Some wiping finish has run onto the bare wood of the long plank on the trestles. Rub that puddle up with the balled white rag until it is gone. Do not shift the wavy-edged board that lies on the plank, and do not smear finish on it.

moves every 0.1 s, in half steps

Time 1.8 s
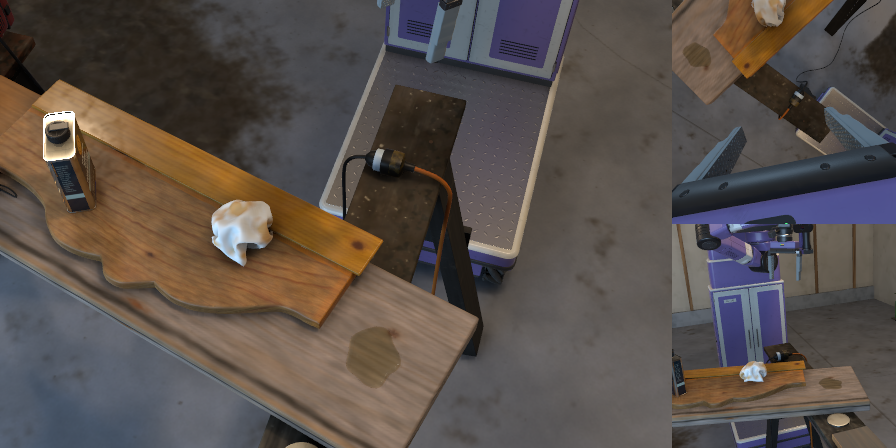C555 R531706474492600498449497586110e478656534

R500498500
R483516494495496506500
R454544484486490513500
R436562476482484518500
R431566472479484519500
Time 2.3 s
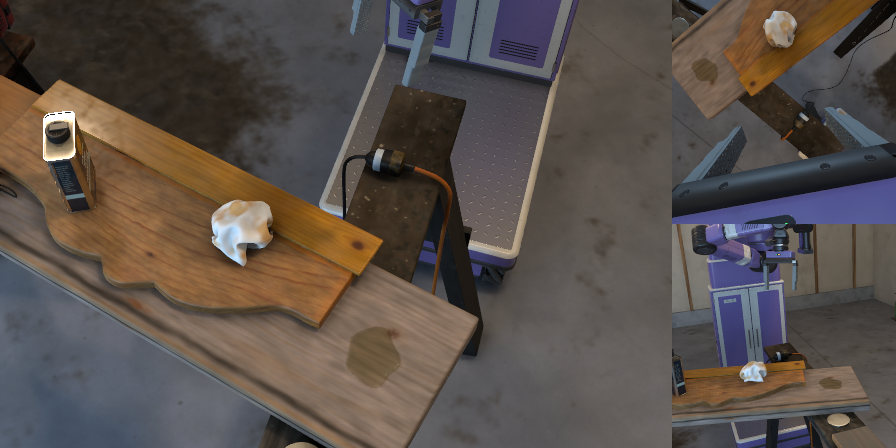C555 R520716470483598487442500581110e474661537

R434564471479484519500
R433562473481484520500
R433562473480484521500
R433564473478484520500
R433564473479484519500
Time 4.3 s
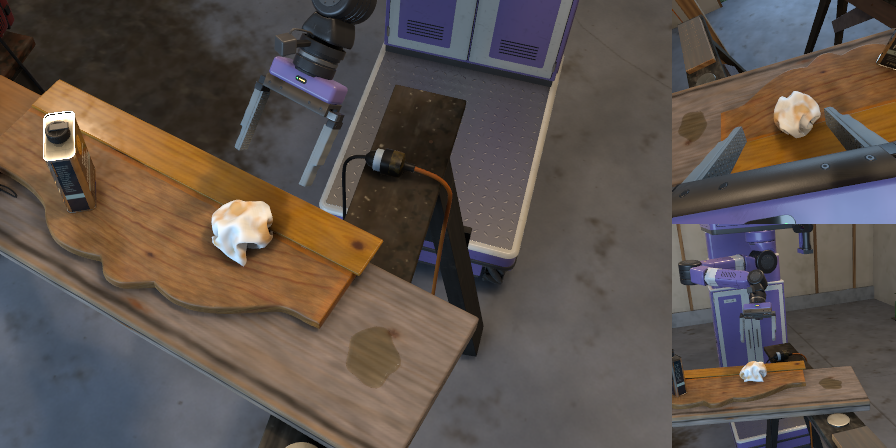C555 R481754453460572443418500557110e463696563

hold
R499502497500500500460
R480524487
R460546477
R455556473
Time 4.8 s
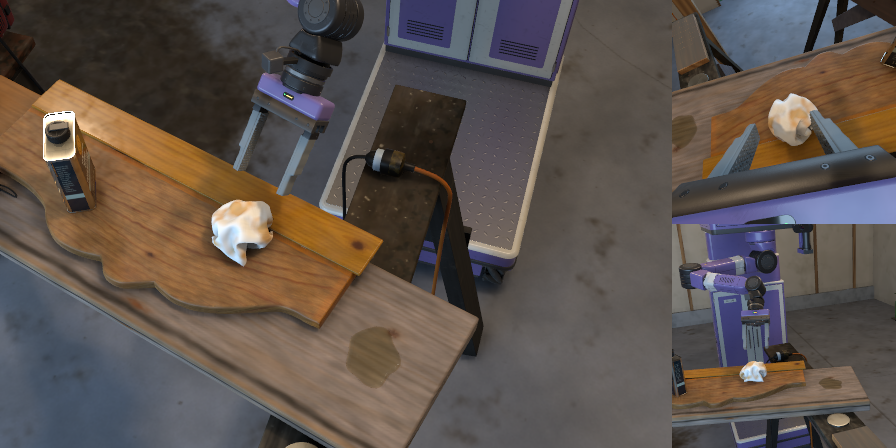C555 R475761450460572443418500557070e463700563

R458554472
R463550475e503530490
R472544477e503526490
R480536478e504524484
R486530484e503522490
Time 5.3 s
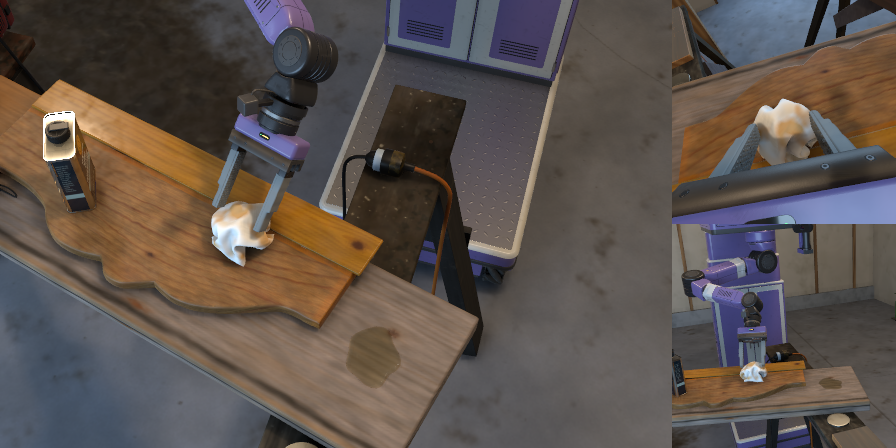C555 R466775443460572443418500557070e464708560

R493516492e502514496
Re501502498
R502498501
R500498500499500502490
R500498500499500502490
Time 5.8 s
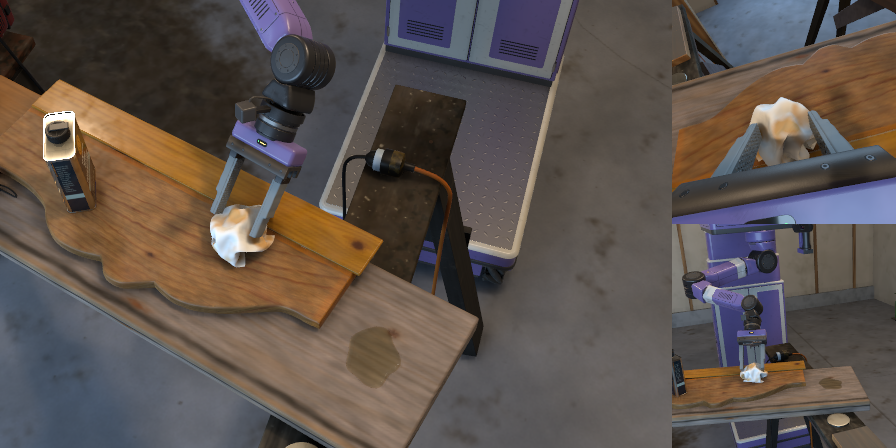C555 R465776442460571443418500557059e465710559

R502496501500500500490
R502496501500500500490
R502496501500500500490
R502498501500500500490
R502498501500500500490
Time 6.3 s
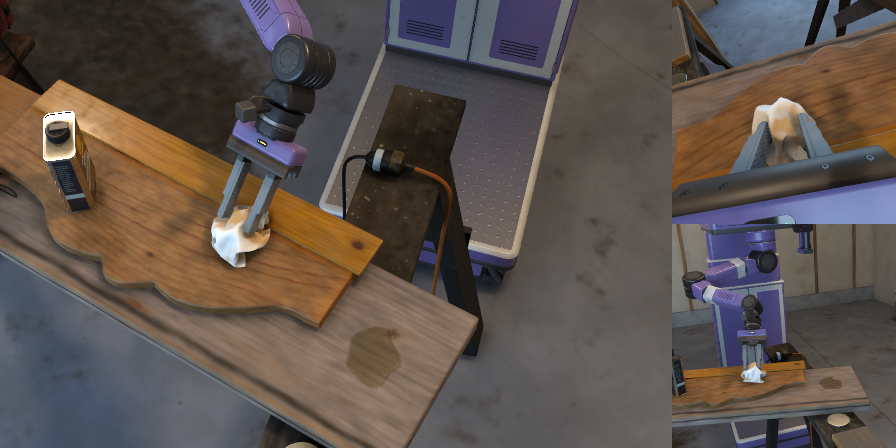C555 R466776442460572443418500557036e465710559

R502498501500500500490
R500498500500500500490
R500496500500500500490
R502496501500500500490
R502498501500500500490
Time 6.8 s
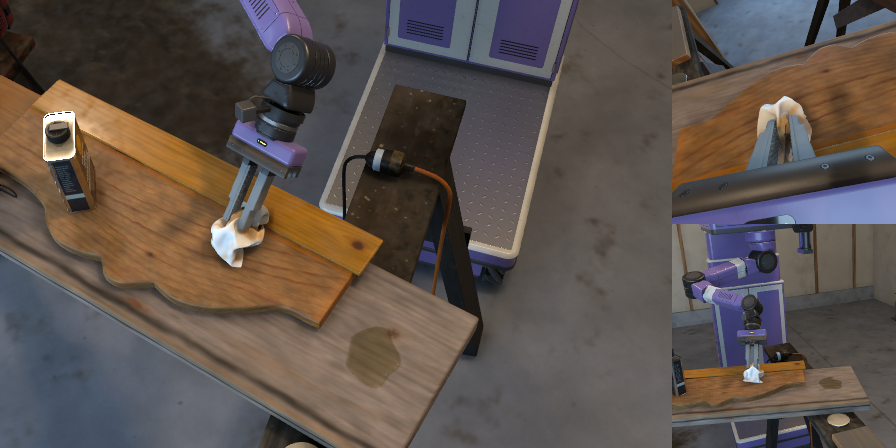C555 R466776442460572443418500557009e465710559

R502498501500500500492
R500498500500500500495
hold
R502496501
hold
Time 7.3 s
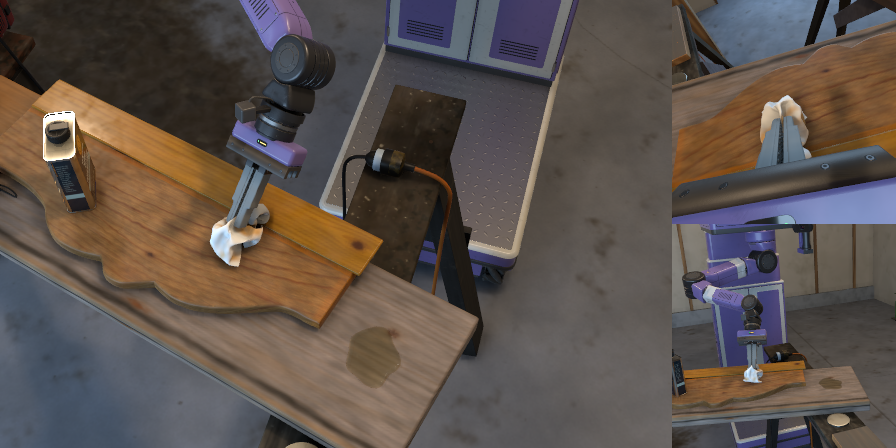C555 R466776442460572443418500557003e465710559

hold
hold
hold
hold
hold
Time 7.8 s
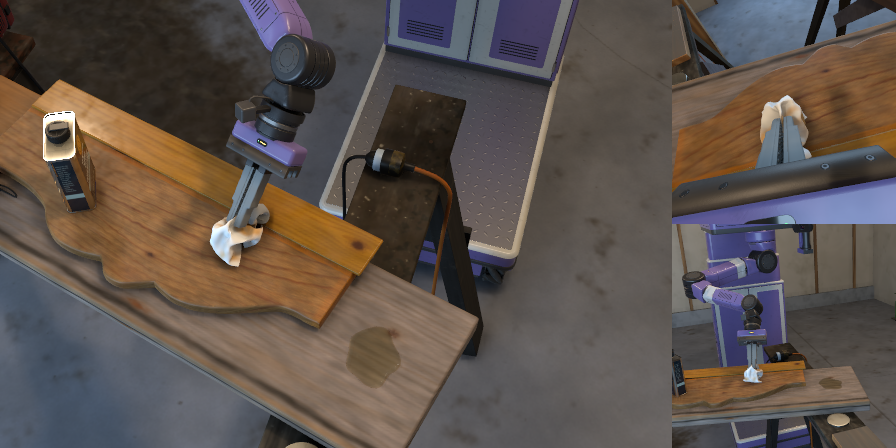C555 R466776442460572443418500557003e465710559

hold
hold
hold
hold
hold
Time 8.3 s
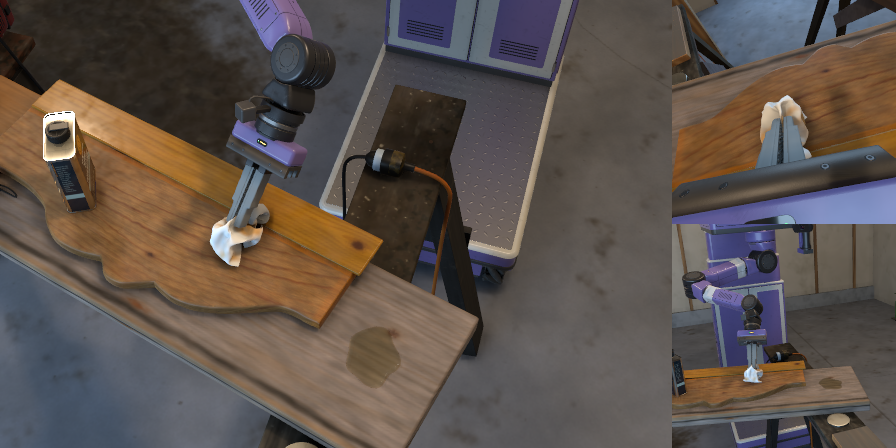C555 R466776442460572443418500557003e465710559

hold
hold
hold
hold
hold
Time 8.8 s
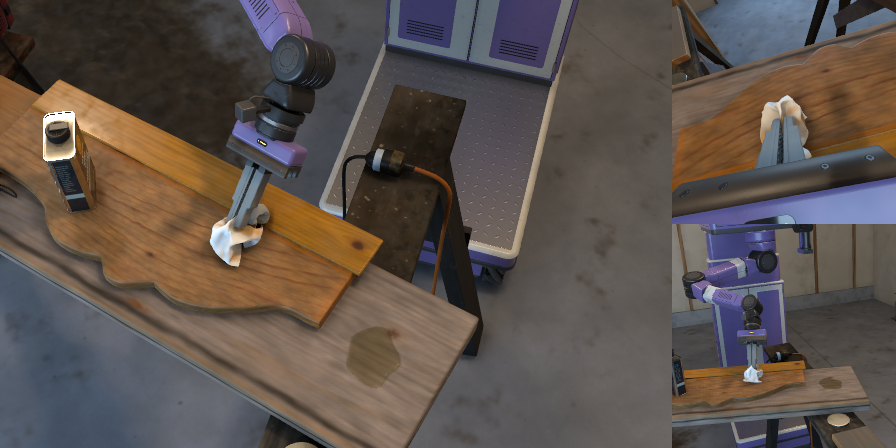C555 R466776442460572443418500557003e465710559

hold
hold
hold
hold
hold
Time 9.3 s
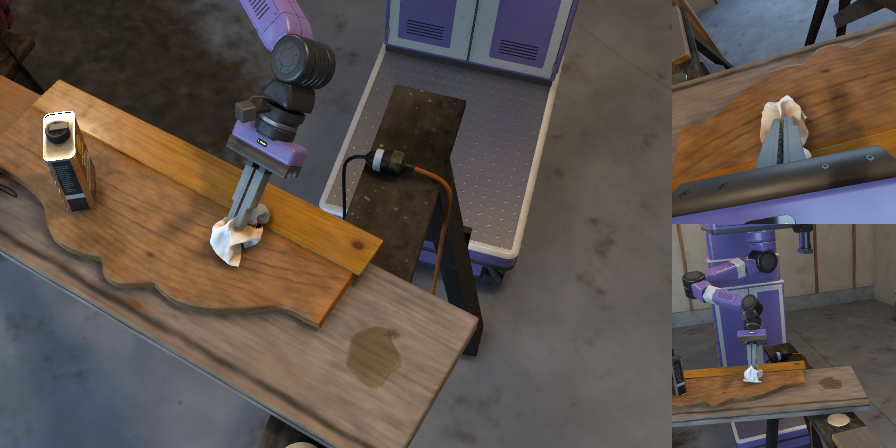C555 R466776442460572443418500557003e465710559

hold
hold
hold
hold
hold
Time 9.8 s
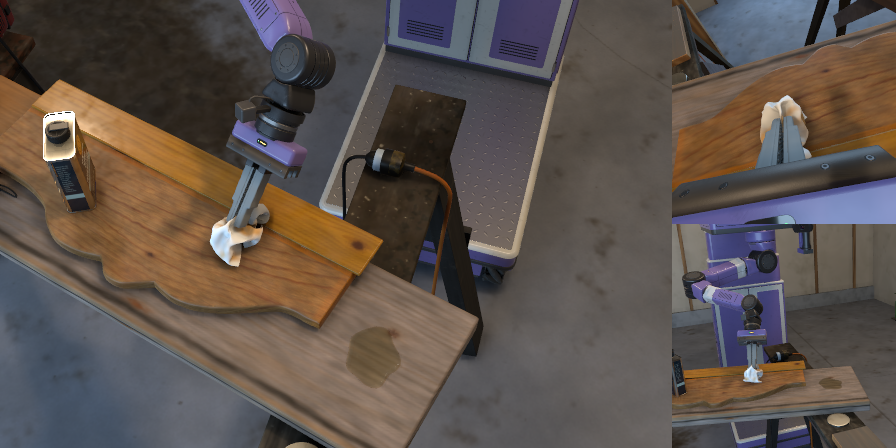C555 R466776442460572443418500557003e465710559

hold
hold
hold
hold
hold
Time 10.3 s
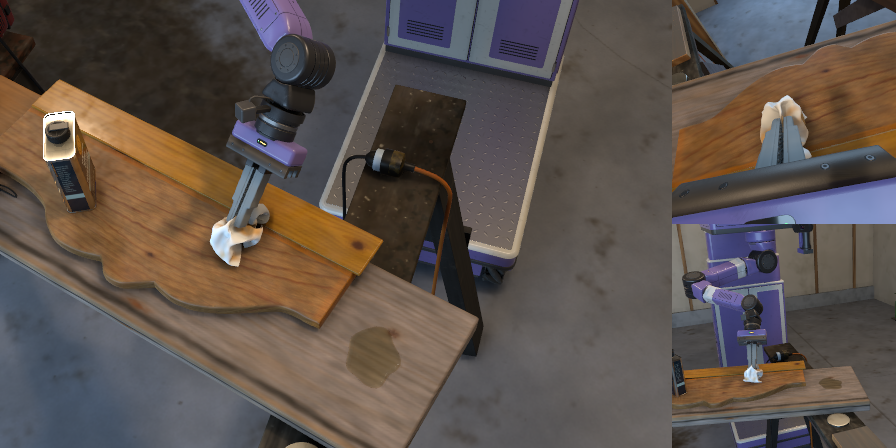C555 R466776442460572443418500557003e465710559

hold
hold
hold
hold
hold
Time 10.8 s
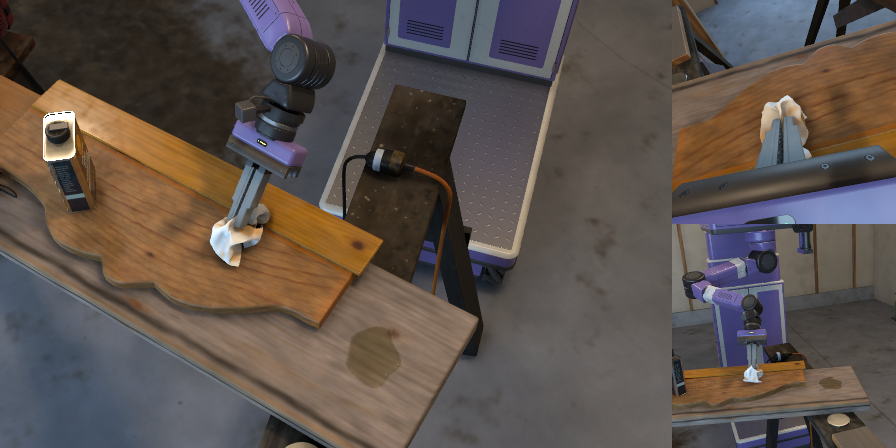C555 R466776442460572443418500557003e465710559

R512470490498496499500
R525442477497492501500e497464485
R543438459499490502500e498458459
R558448444500488500500e503470445
R564460436497488501500e509480433
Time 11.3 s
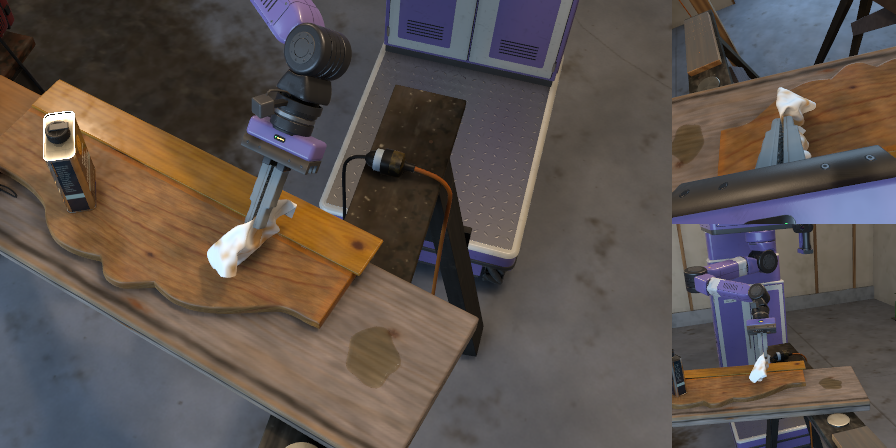C555 R476763432465571439413500550003e465703551

R568470433497488501500
R573482432497488501500
R571488431497488501500
R574498430497486501500
R573504432497486501500e527502429
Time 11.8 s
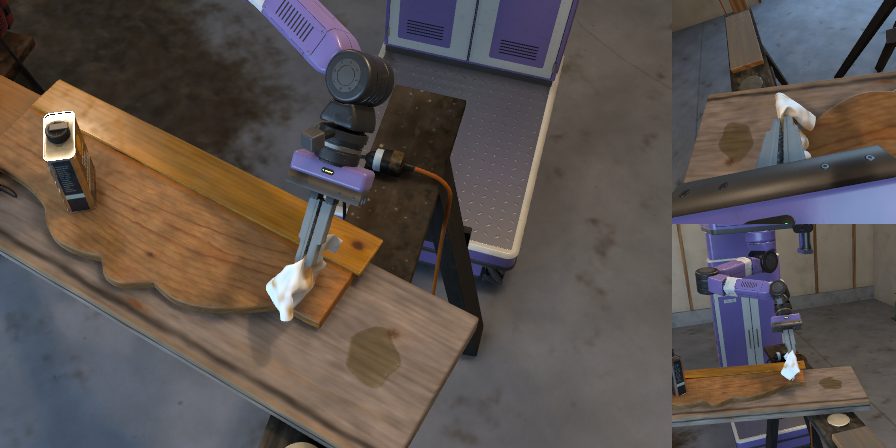C555 R495761412472569434408500539003e470703531

R570512432497488501500e531506430
R569520434499488502500
R567532438499488502500
R564544440497488501500
R556556448498488499500
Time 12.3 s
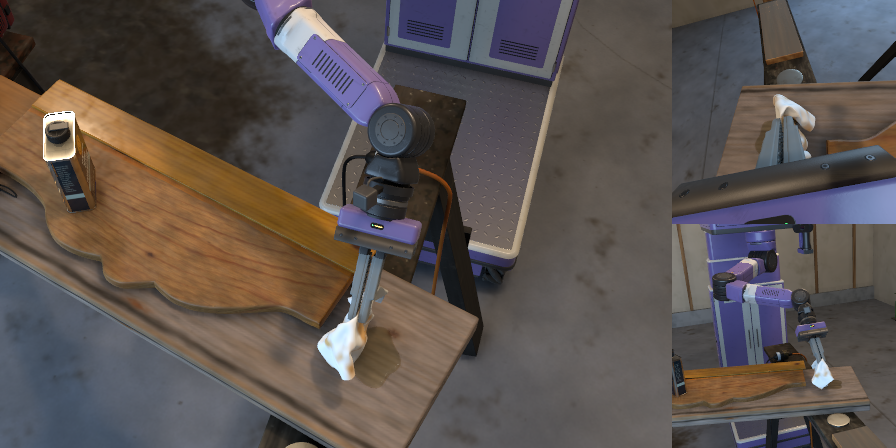C555 R514771394479568430404500529003e480709512

R548566459498488499500
R532570472497488501500e525546481
R519566485497490501500e514536494
R509540496497494501500
hold
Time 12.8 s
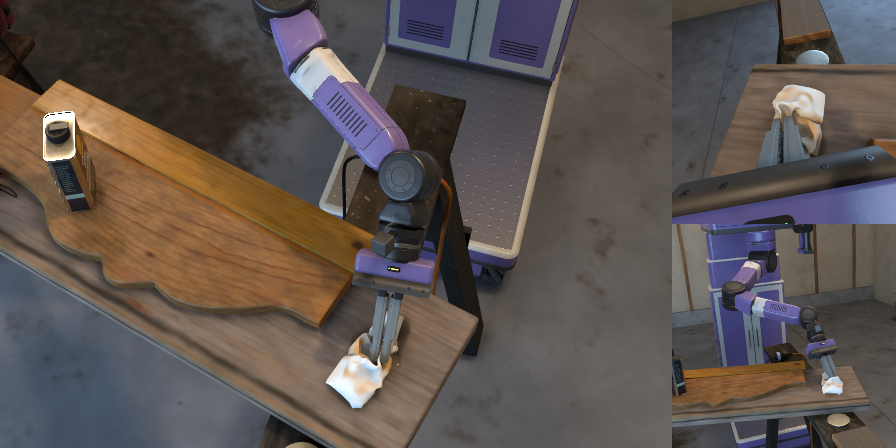C555 R520786388484567428402500521003e486719507

hold
hold
hold
hold
hold
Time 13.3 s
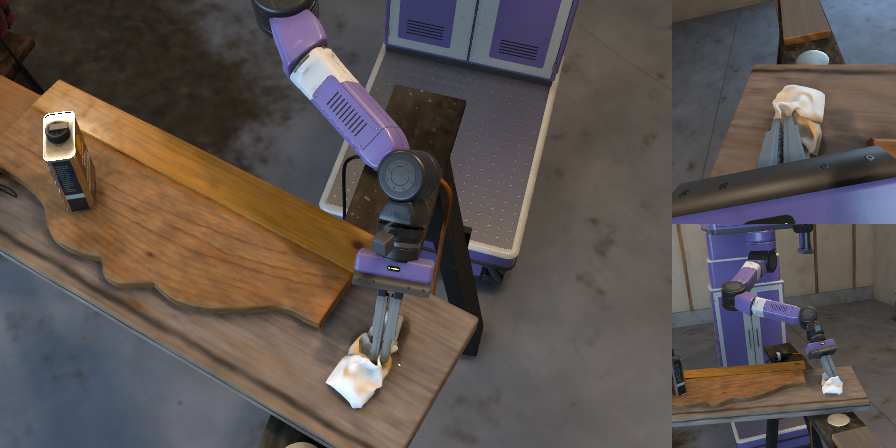C555 R520786388484567428402500521003e486719507

R497496501
hold
R499496502
hold
hold
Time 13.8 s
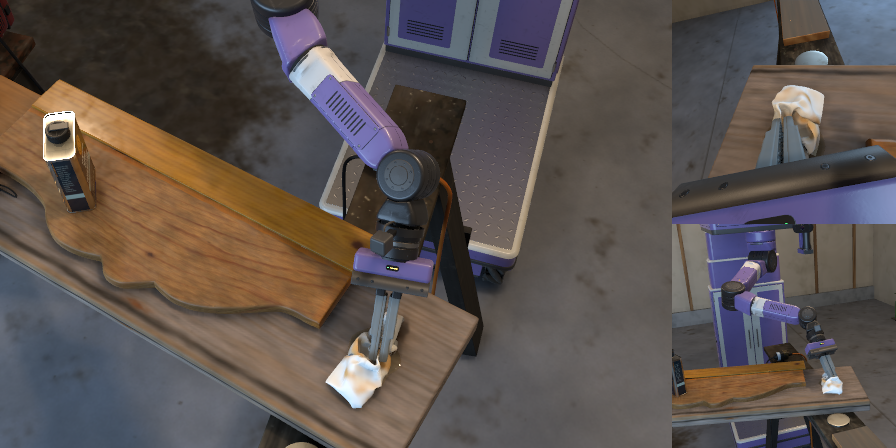C555 R520786388484567428402500521003e486719507

R495498509
R486502522
R479504510
R474504476
R486504457
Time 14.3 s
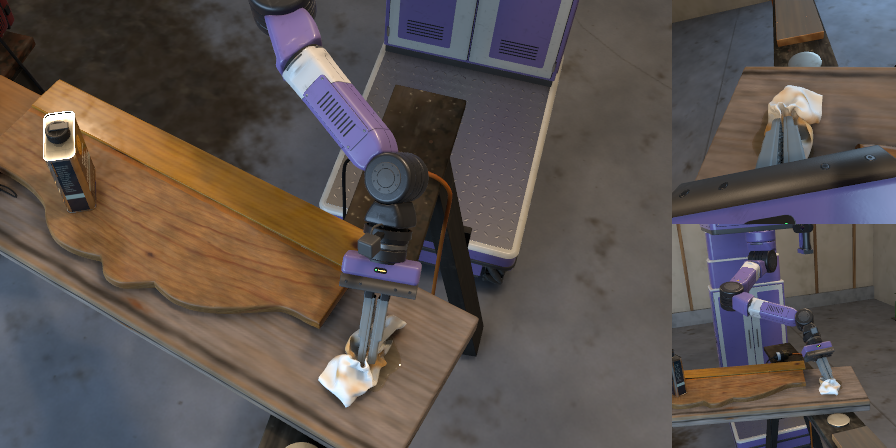C555 R515787387484567428402500521003e485719509

R504504457
R523504473
R537506494
R545506518
R545506539
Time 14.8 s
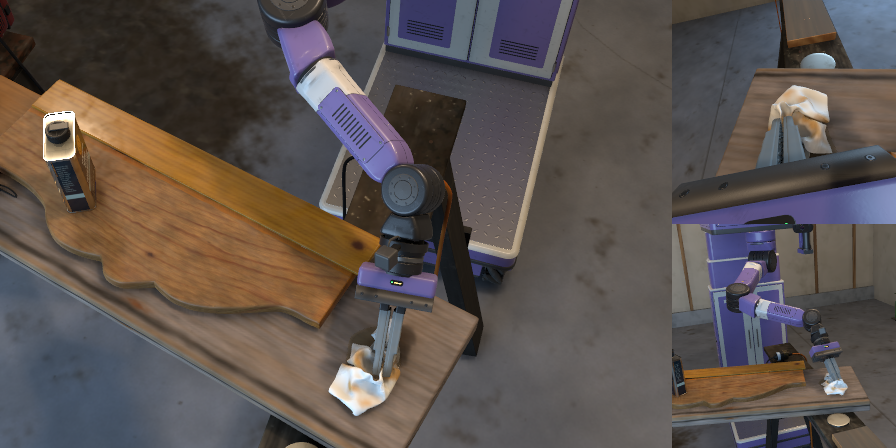C555 R522787384484567427402500521003e490721504

R531504549
R511506553
R492506543
R472506524
R461506498503500499500
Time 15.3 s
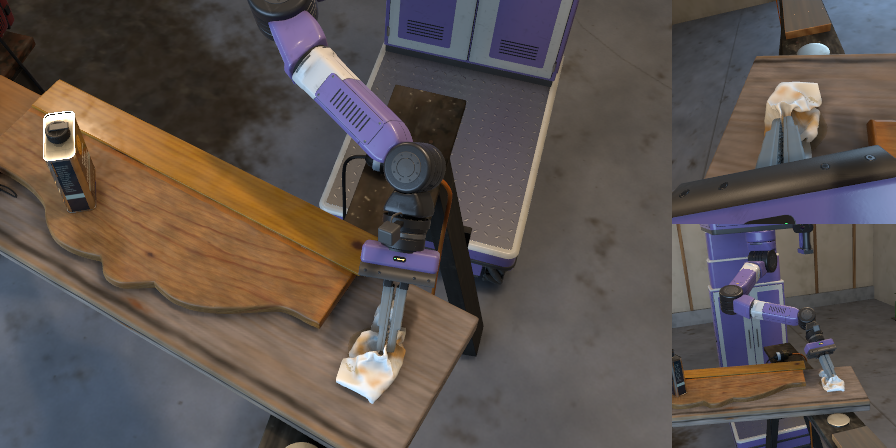C555 R522787393485566427402500520003e485724510

R455506475
R463506459
R480504452
R500504460
R522504475
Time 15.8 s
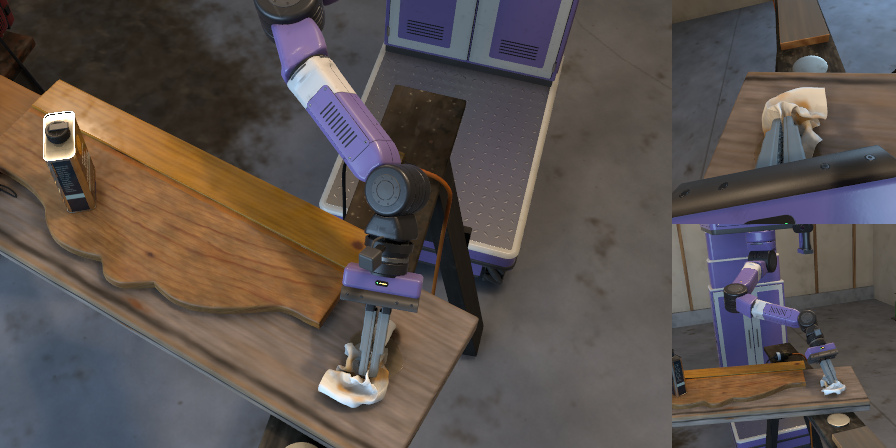C555 R516787383485567427402500521003e488722506

R535504498
R544504520
R540504541
R526504554
R505504552
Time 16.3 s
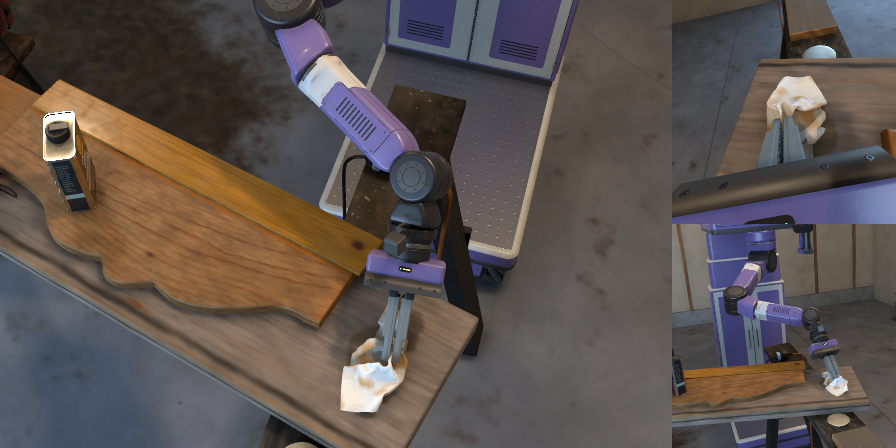C555 R525787390485567427402500520003e488725507

R485504539
R468506519
R455506495
R453506474
R463504459
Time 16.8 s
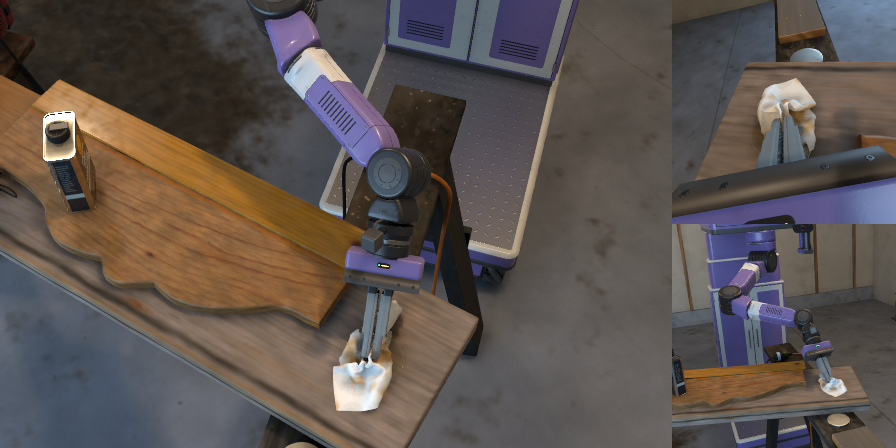C555 R516787389485567427402500520003e485724511

R481504454
R502504461
R522504480
R538504501
R542502524
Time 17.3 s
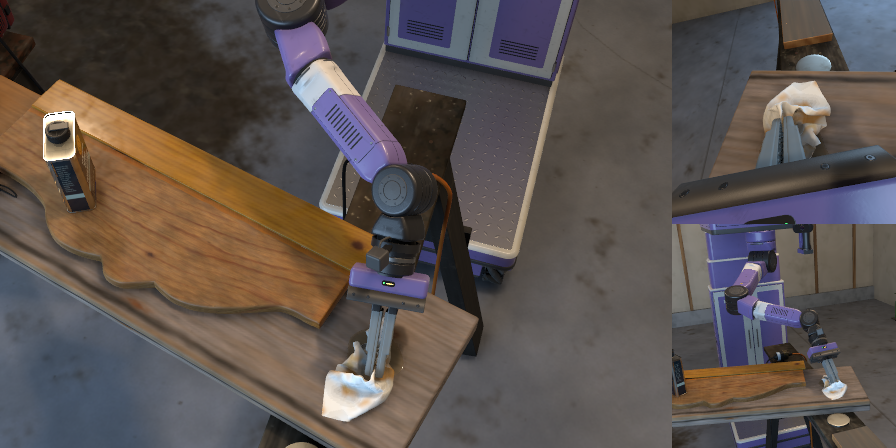C555 R519787384484567427402500521003e489724505

R537502546
R519504555
R501504552
R481504537
R462504517
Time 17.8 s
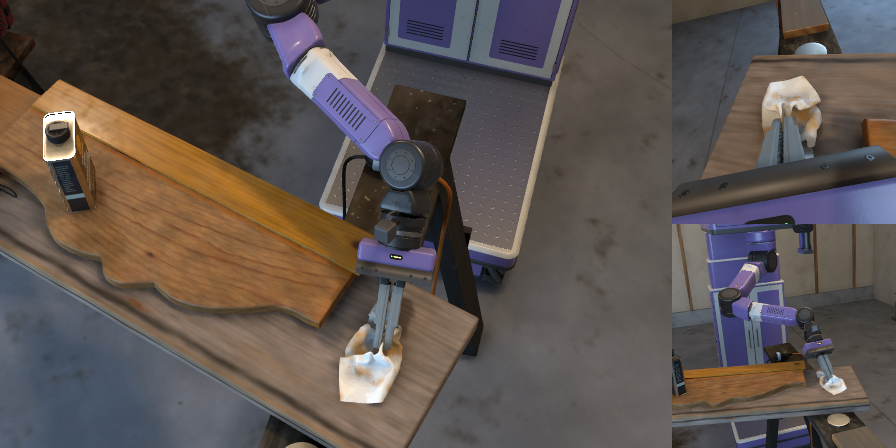C555 R521787394485567427402500520003e485727513

R452506493
R452506471
R462504460
R480504456
R503504463
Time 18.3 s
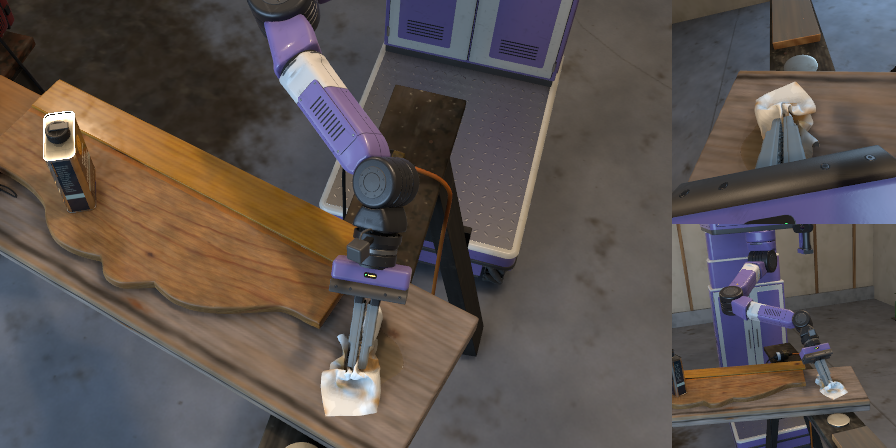C555 R512787385485567427402500521003e485725510

R524504483
R537504507
R542504528
R535504533
R519504521
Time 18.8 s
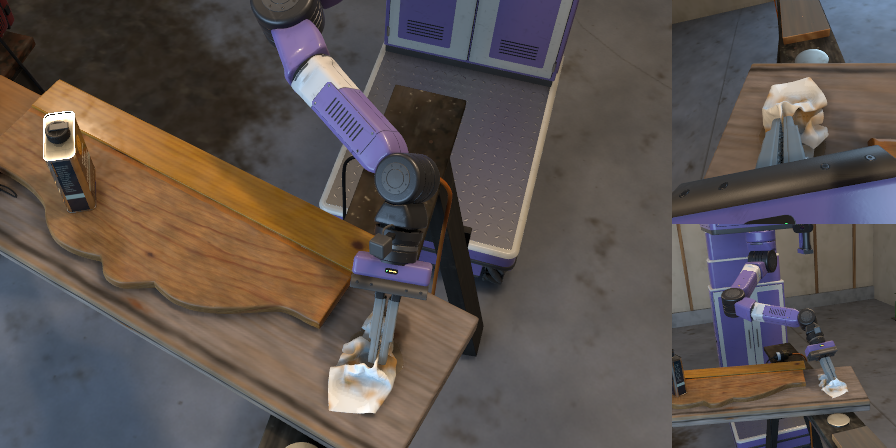C555 R520787388485567427402500521003e487727509

hold
hold
hold
R504504509
R511504526
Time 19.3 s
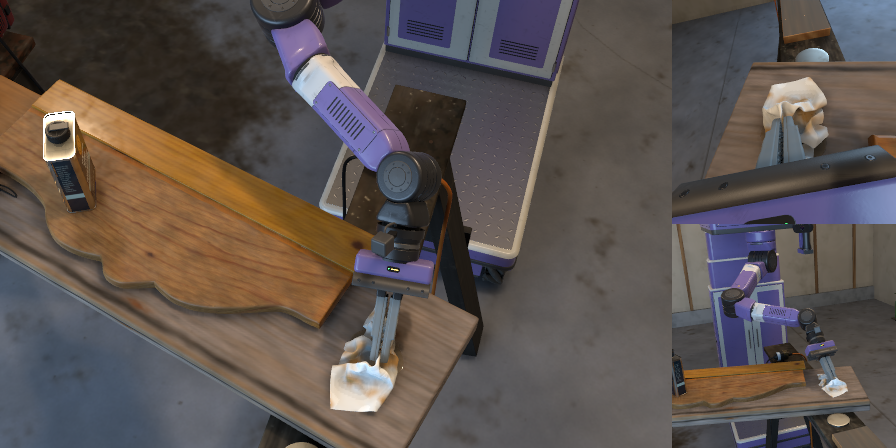C555 R520787389485567427402500521003e487727510

R514504543
R499504542
R477504528
R460506504
R453506483
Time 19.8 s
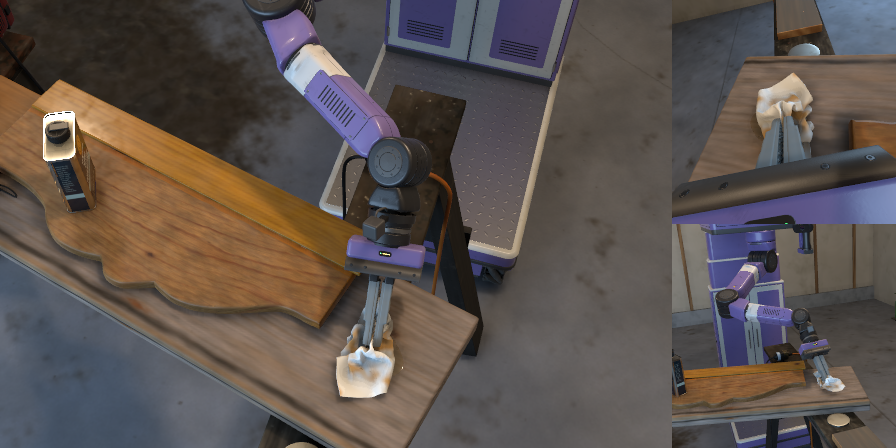C555 R517787395485567427402500520003e483728516

R457504465
R472504454
R495504457
R514504469
R531504491
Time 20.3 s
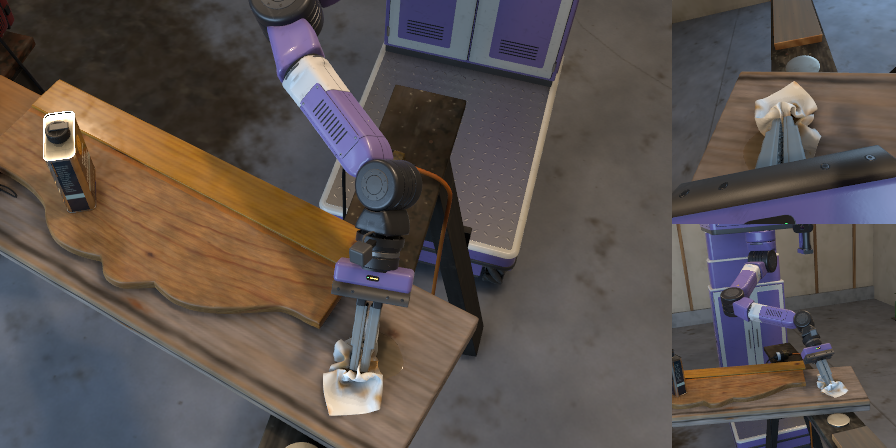C555 R513787385485567427402500521003e487726510

R542504515
R540504536
R530504551
R511504553
R493504544
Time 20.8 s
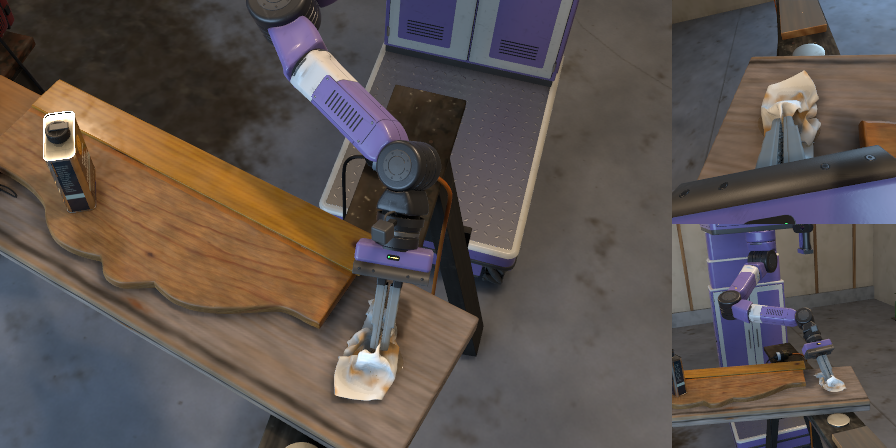C555 R520787395485567427402500520003e485730514

R474504525
R461506502
R455506477
R459504461
R478504455
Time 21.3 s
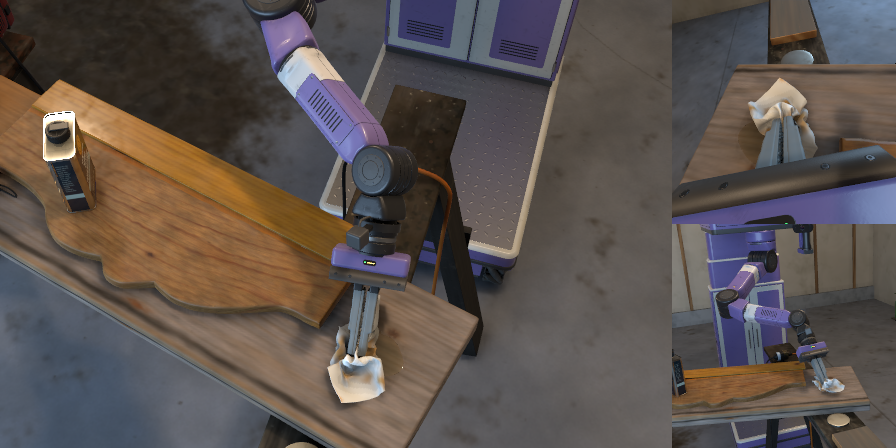C555 R511787390485567427402500520003e483729516

R498504456
R519504471
R536504491
R546502516
R544504538
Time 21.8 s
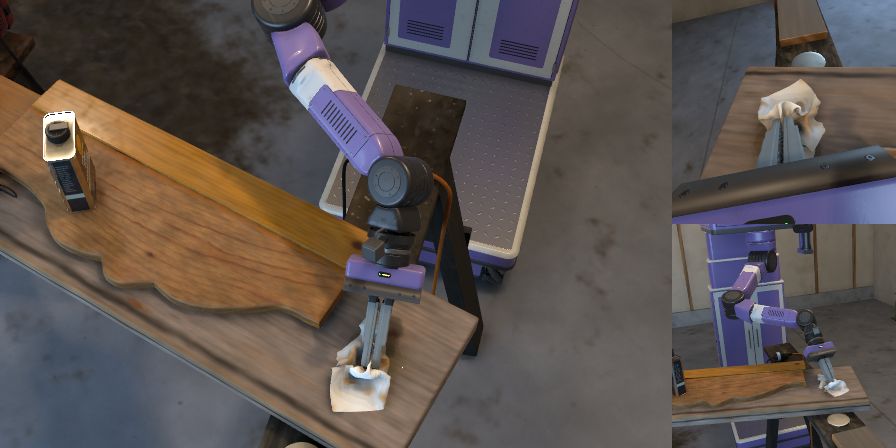C555 R518787388485567427402500521003e488729510

R528504550
R511504553
R488504541
R471504521
R461506498
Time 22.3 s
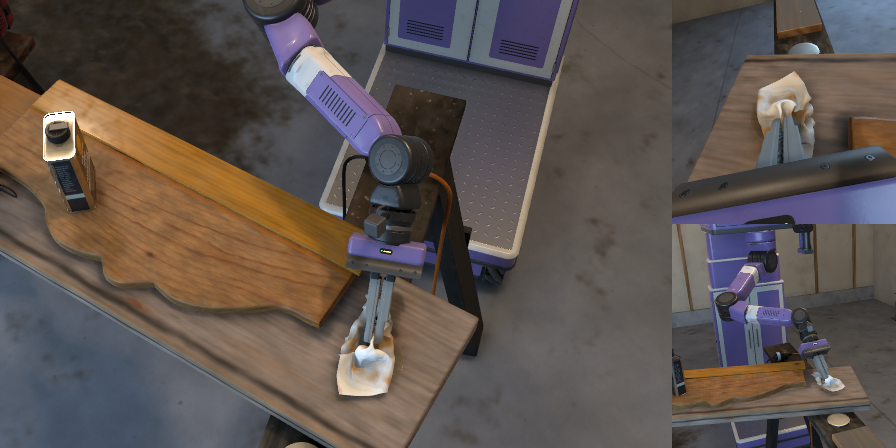C555 R518787396485567427402500520003e484732518

R455506475
R463504459
R479504453
R503504459
R521504472
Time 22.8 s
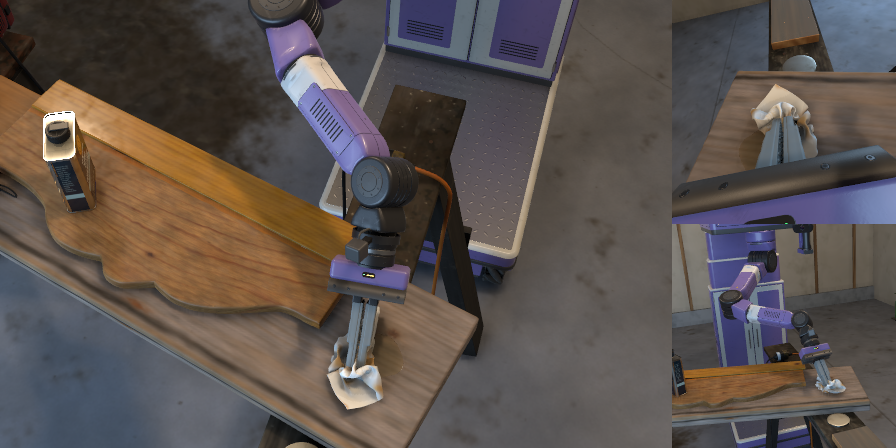C555 R512787386485567427402500521003e486729512

R538504497
R548504520
R543504540
R530504551
R510504547
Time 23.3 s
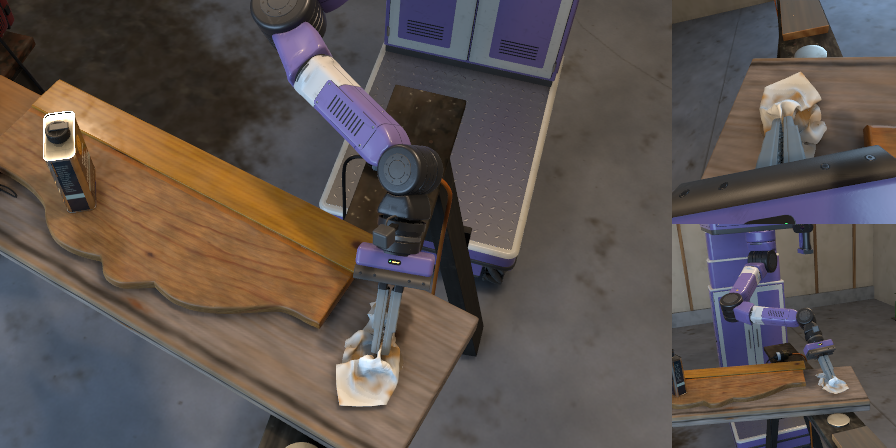C555 R521787393485567427402500520003e487733513

R490504538
R471506517
R461506493
R458506472
R466504456
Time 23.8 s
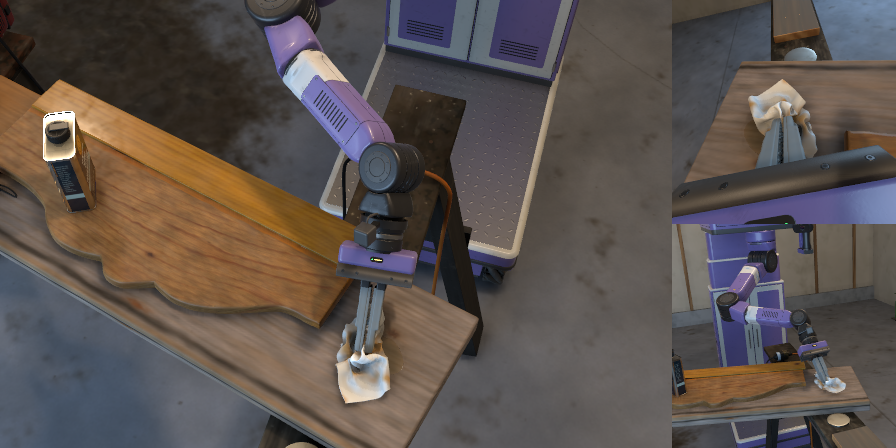C555 R514787392485567427402501520003e485732517

R487504451
R504504457
R508504475
R505504491
hold
